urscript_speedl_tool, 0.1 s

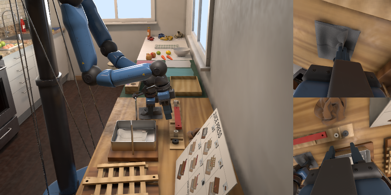R 89 551 1084, 21 98 0, -12 2 -99, 51. L 6 680 1361, 0 97 24, 1 24 -97, 3. Base. Camera 709, -1 40 92, 100 3 0

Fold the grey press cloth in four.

speedl(in_tool([0.000, 0.000, 0.000, 0.00, 0.00, 0.00]), a=5) # right
rq_move(117) # right
speedl(in_tool([-0.006, 0.011, 0.010, 0.00, 0.00, 0.00]), a=5) # left
rq_move(252) # left
set_base([0.000, 0.000, 0.00])
